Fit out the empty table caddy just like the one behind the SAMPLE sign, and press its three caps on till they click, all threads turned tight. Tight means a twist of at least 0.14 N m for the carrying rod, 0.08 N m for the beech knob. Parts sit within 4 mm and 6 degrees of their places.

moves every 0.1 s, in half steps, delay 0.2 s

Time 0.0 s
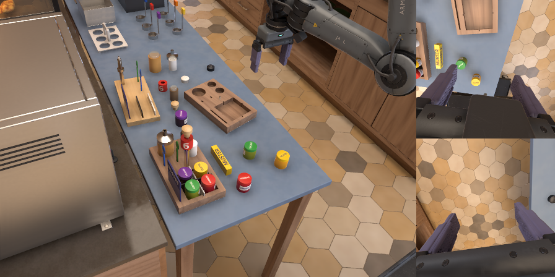C546 R585649572500600500410500456094e657587518 L552644476500600500590500544094e608596405

hold
R501500504
R501498515506496500500
R500492534515490501500
R501488555522484502500
R501482572529476504500
R502476585536468504500
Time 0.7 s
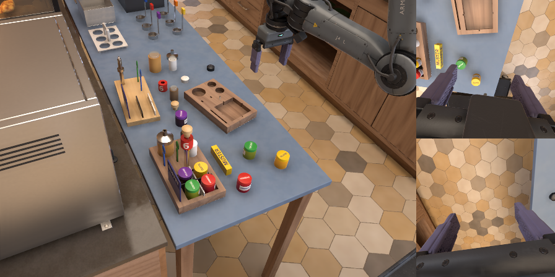C546 R585648576500600505412502453094e658586520 L552644476500600500590500544094e608596405

R502472591540462504500e546492555
R504472592541456502500e556486565
R511472588542450497500e560480565
R518478577538444494500e569474564
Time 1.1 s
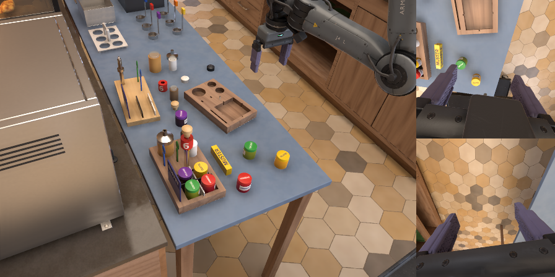C546 R585643593493595530425515436094e665585529 L552644476500600500590500544094e608596405

R530490564531440491500e576468566
R548504548523438487500e579462564
R570520534515438482500e584456560
R595536520506440476500e586452553
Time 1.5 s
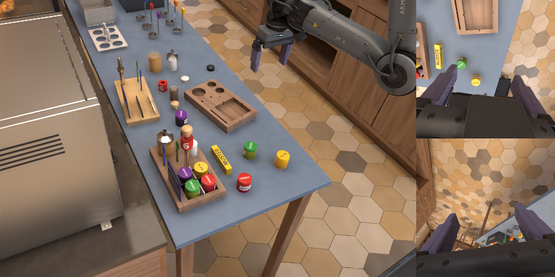C546 R589638610479584550457538418094e679579544 L552644476500600500590500544094e608596405

R622548508497446474500e588448546
R645552495487454471500e587444538
R665552485480462469500e584444531
R676546475474470469500e579446522
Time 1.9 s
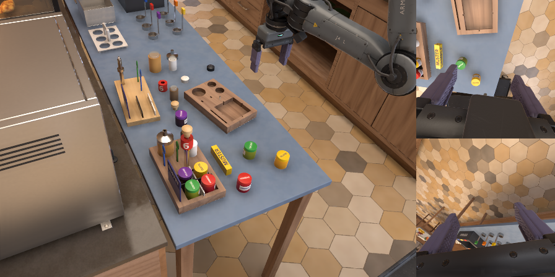C546 R609645616472585544503547412094e698569556 L552644476500600500590500544094e608596405

R678538468471478473500e575450513
R671526462471484474500e567454507
R655518457472490476500e558458502
R632510459474496482500e547466500
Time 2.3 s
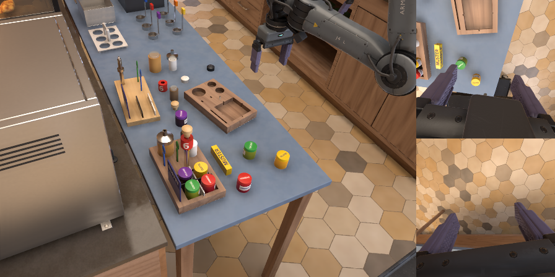C546 R651656610486597521534524409094e720555561 L552644476500600500590500544094e608596405

R604504465478498487500e534472500
R575500472483500489500e525480497
R543498484491500493500e511490500
R519500493
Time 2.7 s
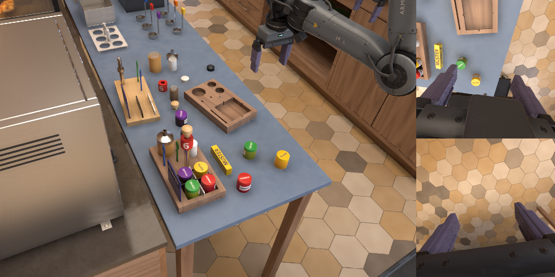C546 R676658602497600505540505408094e727550561 L552644476500600500590500544094e608596405

R504500499
hold
hold
hold
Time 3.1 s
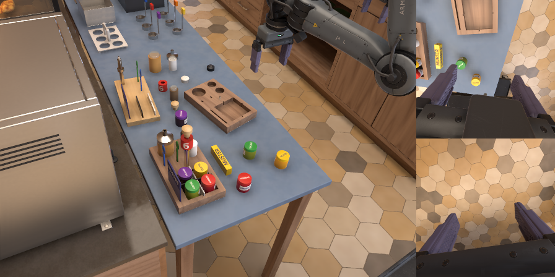C546 R681658600500600501540500408094e729548561 L552644476500600500590500544094e608596405

B501500503
B502501508
B503501515
B505501523
B506502530
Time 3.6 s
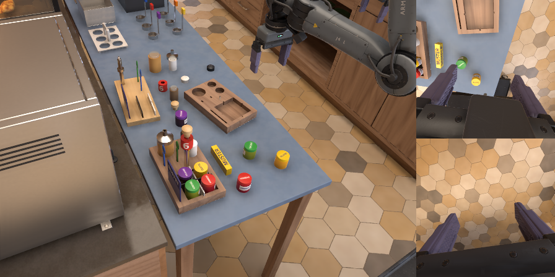C546 R677658602500600501542500409094e726548563 L551644474500600500589500546094e608596405

B508503536
B509503542
B510504548
B512504554
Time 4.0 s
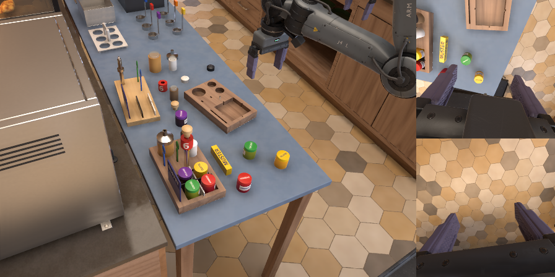C546 R658658606500600500551500414094e711548574 L546644466500600500583500556094e611596403

B513504559
B514505564
B514506568
B515506573
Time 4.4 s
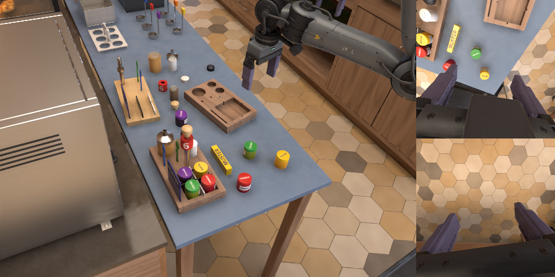C546 R627658610500600501566500425094e684548587 L541644452500600500572500570094e616596402

B516506576
B517506578
B517506580
B517507582
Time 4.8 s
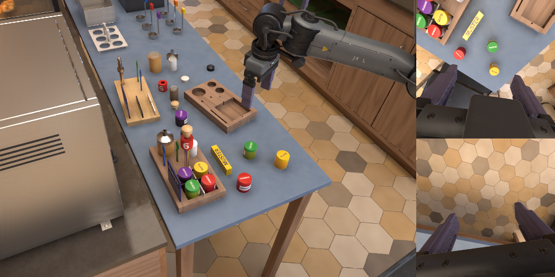C546 R590658607500600500579500439094e656548595 L538644435500600500557500582094e621596401

B517507583
B517507583
B518506583
B518506582
